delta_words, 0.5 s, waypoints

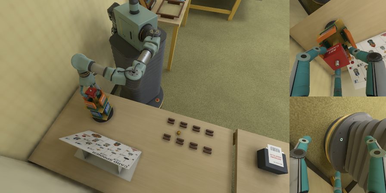R -204 1414 1322, 40 87 -28, 21 -39 -90, 142, tips 0 -82 147, 71 41 147, -71 41 147. L -345 785 535, -3 99 -11, 96 0 -28, 66, tips 0 40 146, 36 -21 147, -36 -20 147. Base. Camera 1820, -1 85 53, 100 1 0

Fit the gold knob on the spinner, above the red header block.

R right 0m500500500 L up 25t500500500i500500500m500500500 B500500500
